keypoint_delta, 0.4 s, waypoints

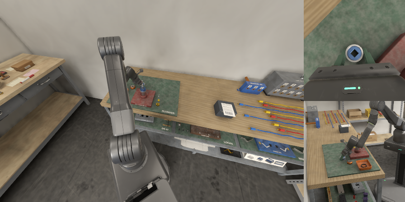R -95 680 768, 41 87 28, 57 0 -82, 51. Base. Camera 708, 0 77 63, 100 0 0

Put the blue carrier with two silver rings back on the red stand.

R500475495504500495498500503 B500500500
